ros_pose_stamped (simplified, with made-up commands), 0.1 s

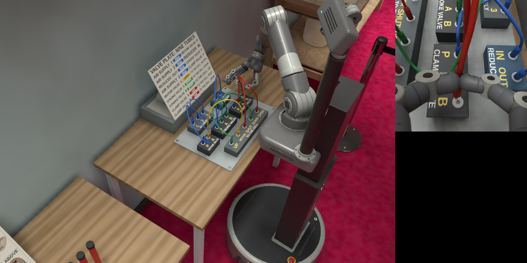R 454 -215 979, -2 76 -65, 100 2 -1, 0, tips 0 -13 159, 30 94 177, 0 7 161, -30 94 176. Base. Camera -273 1207 2344, 39 -54 -74, -81 -59 0
pose: {position: {x: 0.4537, y: -0.2149, z: 0.9792}, orientation: {x: -0.638, y: -0.647, z: -0.291, w: 0.301}}
gripper: {position: 0.0000}
thumb: {thumb_x: 0.0000, thumb_y: -0.0132, thumb_z: 0.1588}
index: {index_x: 0.0303, index_y: 0.0938, index_z: 0.1766}
middle: {middle_x: 0.0000, middle_y: 0.0072, middle_z: 0.1607}
ring: {ring_x: -0.0303, ring_y: 0.0942, ring_z: 0.1762}
base: {forward: 0.0000, left: 0.0000, turn_left: 0.000}

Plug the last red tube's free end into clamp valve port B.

pose: {position: {x: 0.4540, y: -0.2050, z: 0.9570}, orientation: {x: -0.640, y: -0.648, z: -0.289, w: 0.296}}
gripper: {position: 0.0001}
thumb: {thumb_x: 0.0000, thumb_y: 0.0057, thumb_z: 0.1456}
index: {index_x: 0.0303, index_y: 0.0946, index_z: 0.1767}
middle: {middle_x: 0.0000, middle_y: -0.0217, middle_z: 0.1386}
ring: {ring_x: -0.0303, ring_y: 0.0936, ring_z: 0.1770}
